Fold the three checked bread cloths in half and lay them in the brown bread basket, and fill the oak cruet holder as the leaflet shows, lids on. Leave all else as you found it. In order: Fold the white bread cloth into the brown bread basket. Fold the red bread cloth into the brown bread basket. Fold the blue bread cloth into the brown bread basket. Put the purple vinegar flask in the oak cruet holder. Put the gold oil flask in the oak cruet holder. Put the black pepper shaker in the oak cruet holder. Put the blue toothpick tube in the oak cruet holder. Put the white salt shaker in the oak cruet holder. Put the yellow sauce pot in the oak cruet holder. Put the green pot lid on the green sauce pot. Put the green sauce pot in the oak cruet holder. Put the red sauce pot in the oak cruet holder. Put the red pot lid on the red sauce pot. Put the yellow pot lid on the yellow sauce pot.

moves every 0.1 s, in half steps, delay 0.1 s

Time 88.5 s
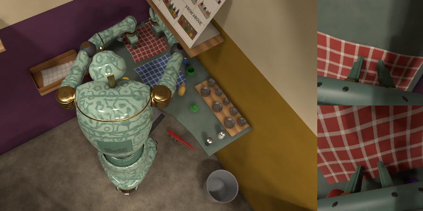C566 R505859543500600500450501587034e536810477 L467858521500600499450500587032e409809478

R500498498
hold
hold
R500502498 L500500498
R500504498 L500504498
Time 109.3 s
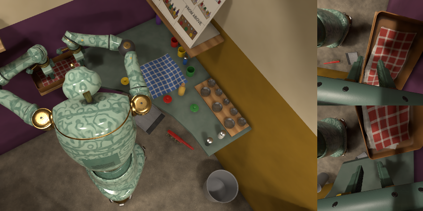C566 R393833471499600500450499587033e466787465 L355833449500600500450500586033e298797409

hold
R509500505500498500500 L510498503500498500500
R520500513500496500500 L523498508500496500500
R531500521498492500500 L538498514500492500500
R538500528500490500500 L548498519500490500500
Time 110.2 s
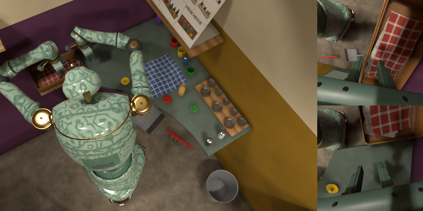C566 R405834480499600500441500581033e476786467 L369833455500600500441500581033e307793421

R562502544500484500500 L576498530500484500500e561490554
R562504544500484500500 L576498530500484500500
R562504544500484500500 L577500528502484498500
R562506542500484498500 L575502528502484498500
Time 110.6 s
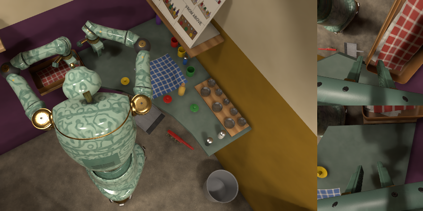C566 R416835489500600500433500574033e487786467 L383833461500600499433500574033e321791433

R561508540500486498500 L575504524500486498500
R561514536500486500500 L578506520500486498500
R562518530500486500500 L579510514502486498500
R563522526500486500500 L579514510502486500500e570508529
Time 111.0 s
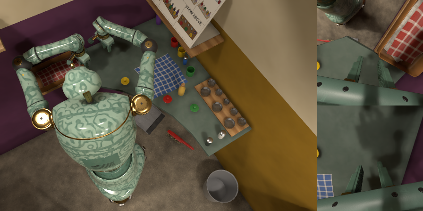C566 R431837499500600499424501565033e496787466 L402834467500600499424501565033e335788441

R561526522500488500500 L580518506500486500500e571508525
R560530519500488500500 L578522504500488498500e570508521
R560532515500488500500 L578522504502488498500e568508517
R558530515500488498500 L577520502500488498500
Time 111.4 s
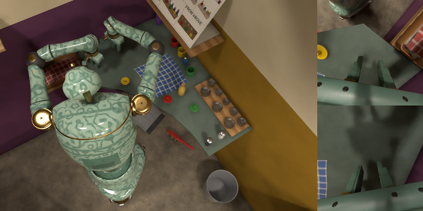C566 R444843504500600499418500557033e506790465 L418838469500600499418500557033e350789446

R552526514502490498500 L567518500500490498500
R543522511502492500500 L555516500502492498500
R531516507500494500500 L541512498502494500500
R521512505500496500500 L531508499500496500500
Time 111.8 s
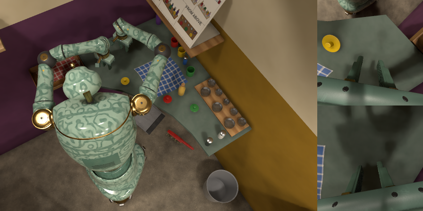C566 R455849507500600500414500551033e514793463 L433842469500600500414500551033e363791448

R512504502500498500500 L514502500
hold
L500498498
hold
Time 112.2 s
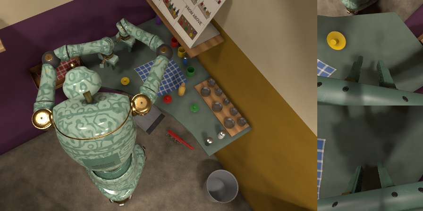C566 R458851508500600499413500549033e516794462 L437843469500600500413500549033e368791448

B500500499
B500501493
B499504480
B499506465
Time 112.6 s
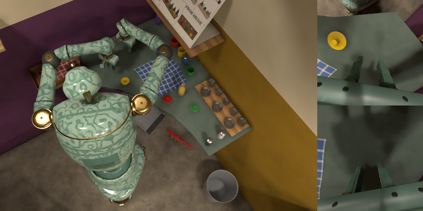C566 R459851507500600500413500550033e516794462 L437843469500600500413500550033e368791448

R500498498 B498508451
B498510441
B498512433
B498513428
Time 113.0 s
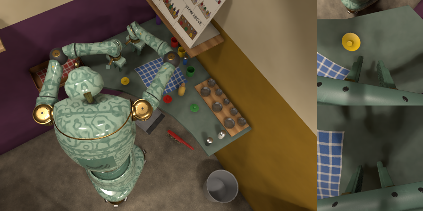C566 R477851501500600499421500561033e527794448 L450843466500600500421500561033e378791455

B498513426
B498513427
B498512430
B498511437
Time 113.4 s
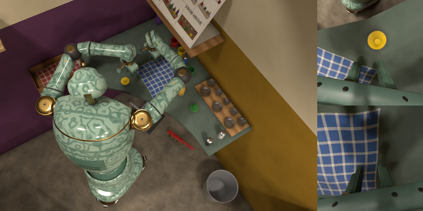C566 R502851486500600500435500576033e540794424 L469843458500600500436500577033e396791462

B498509447
B498507459
B499504474
B500502489
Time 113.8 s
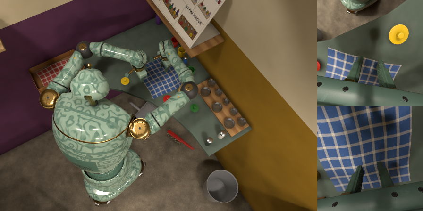C566 R519850471500600500449500586033e546794404 L481843449500600500449500586033e411791465

hold
hold
hold
hold
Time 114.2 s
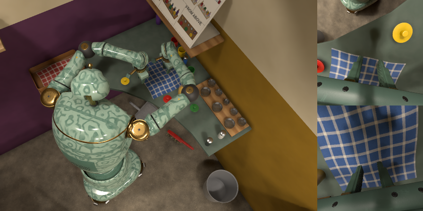C566 R520851470500600500450500587033e547794401 L482843448500600500451500587033e412791465

hold
hold
R504500501 L504502501
R508502503 L507506505
R513506508 L511510508
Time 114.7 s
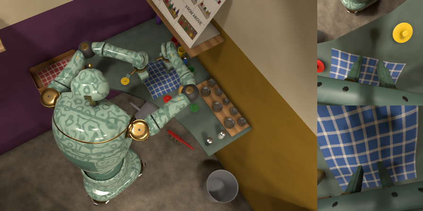C566 R521851470500600500450500587033e547794401 L483844448500600500451500587033e412791465

R516508513 L516514513
R522508515 L522518515
R526510516 L524522516
R528512516 L526524518
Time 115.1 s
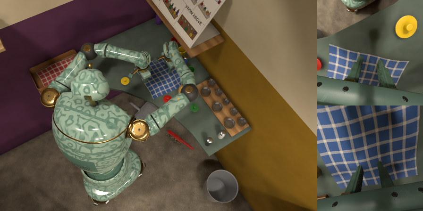C566 R524852472500600499450500587033e546795403 L486847450500600500451500587033e415794464

R528512518 L526524518502498500500
R526512518502498498500 L526526516
R522514514 L522526514
R517516509 L515526510
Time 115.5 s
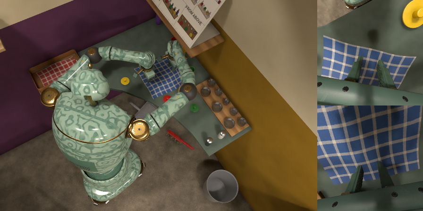C566 R530855476500600500450500586033e545797405 L492852454499600500450500587033e420799461

R509516505 L507524505
R502512502 L502520500
R500508500 L500514500
hold
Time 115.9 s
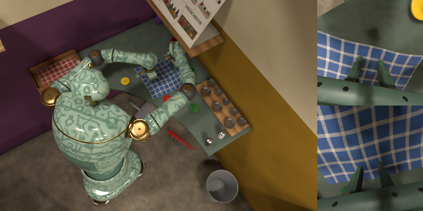C566 R533859478500600500449500586033e544798406 L494857456500600500450500587033e422803460

hold
hold
R498500498 L498500498
R498504498 L500504498
R500506500 L500506498
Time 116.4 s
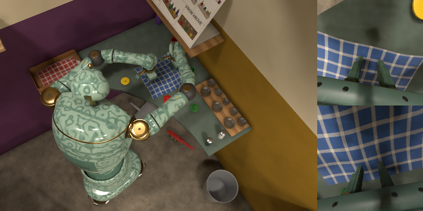C566 R533859478500600500449500586033e545799406 L494858456500600500450500587033e422803460

R500506500 L500506498
R498506498 L498504500
R498506498 L498504500
R500506500 L500504500
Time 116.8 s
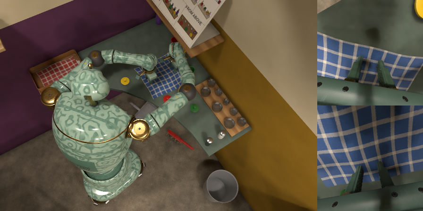C566 R533861478500600500449500586033e545800406 L494860456500600500450500587033e422804460

R500506500500500500497 L500506498
R500508500500500500509 L500506498500500500497
R500506500
hold
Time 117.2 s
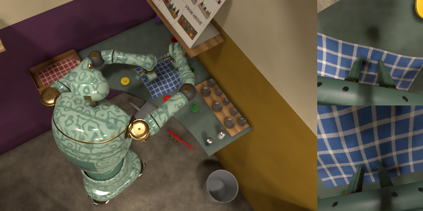C566 R533861478500600500449500586031e544800406 L494860456500600500450500587031e422805460

hold
R500506500500500500496 L500506500500500500497
hold
hold
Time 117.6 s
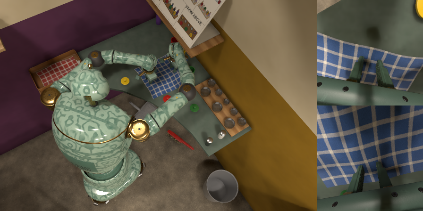C566 R533861478501600500450500586028e544800406 L494860456500600500450500586028e422805460

hold
R500506500500500502495 L500504500500500500495
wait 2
L500506500
R500506500500500500496 L500506500500500500495
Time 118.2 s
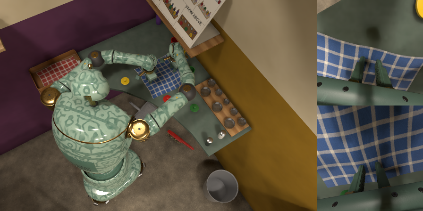C566 R533861478500600500450500586024e544800406 L494860456500600500450500586024e422805460

hold
hold
hold
R500508500502500500495 L500506500500500500495
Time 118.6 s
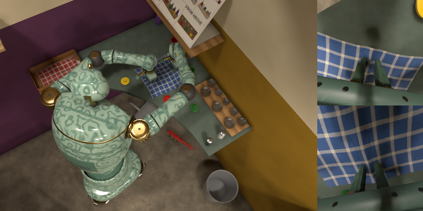C566 R533861478500600500450500586020e544800406 L494860456500600500450500587020e422805460

hold
R500506502500500500500
hold
R500506502500500500495 L500506502500500500496
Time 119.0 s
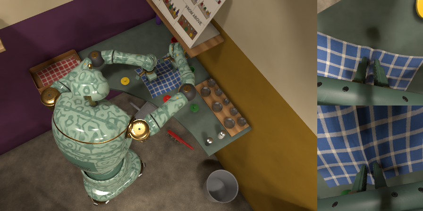C566 R533861478500600500450500586016e545800406 L495860456500600500450500587016e422805460

hold
hold
hold
R500508500500500500496 L500504500500500500495
L500506500
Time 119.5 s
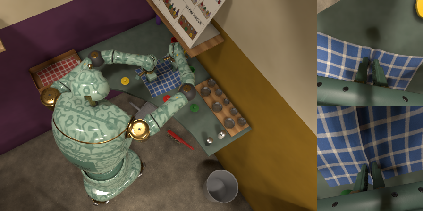C566 R533861478500600500450500586006e544800406 L495860456500600500450500587005e422805460

R500506500 L500506500500500500503
hold
R500506500500500500495 L498506500500500500495
hold
R500508500
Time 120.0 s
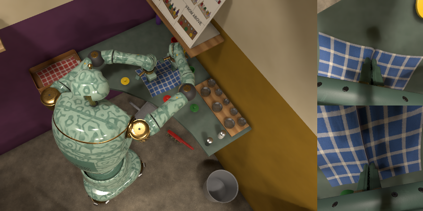C566 R533861478500600500450500586002e544800406 L494860456500600500450500587002e422805460

hold
R500506500
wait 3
R498502498 L498500498
R495494495 L497492495
R491484491 L493482491
R490474488 L490470488500500502500
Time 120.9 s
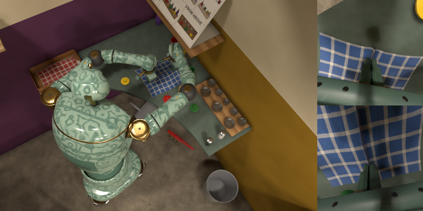C566 R532861477500600500450500586002e545800405 L494859455500600500450500586002e422804460

R485470481500500502500 L485466481
R479470477 L479466477
R472474471 L474470472498500500500
R468478469 L470472469
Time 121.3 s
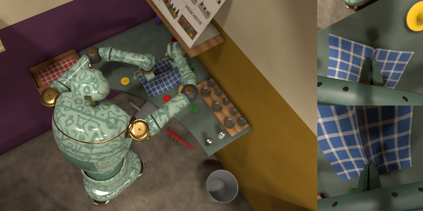C566 R529855473500600500450500586002e546797403 L491853451500600501450499587002e420799461

R468482469 L469476467
R468484469 L468478469
R466484469 L469478467
R466484469 L468478469
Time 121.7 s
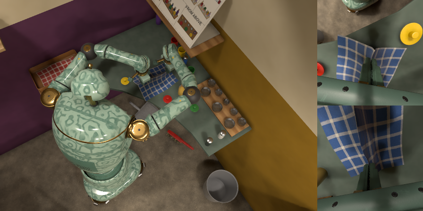C566 R522851467500600500450500586002e549794399 L484848445500600500450500586002e415794464

R468480471 L470474471
R471474475 L472470473
R473464480 L473464480
R476460484 L476462486
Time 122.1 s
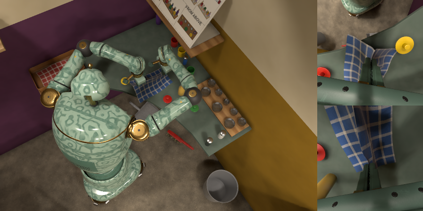C566 R516846461500600500450500586002e550792396 L478842439500600500450500586002e411788465

R479456491 L479460491
R481456493 L481458493
R481454495 L483458495
R481454495 L483460495
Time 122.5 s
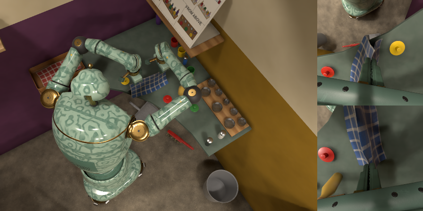C566 R511837459500600500450500586002e548787396 L473833437500600500450500586002e407781465

R481454495 L480460497
R480454497500502500500 L478460501500502500500
R479458503500506500500 L476462511500508500500
R479464507500510500500 L472468522500512500500e472498512
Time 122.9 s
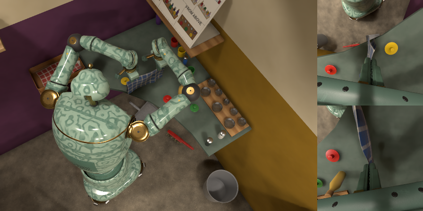C566 R507827459500600500451500587002e546782397 L469825437500600500451500587002e403775464

R480472509500514500500 L471474530500514500500e468500513
R480478511500516500500 L472480534500514502500e470504514
R482482513500516500500 L472482536500516502500e470502512
R482478513500516500500 L472480536500516500500e472504512
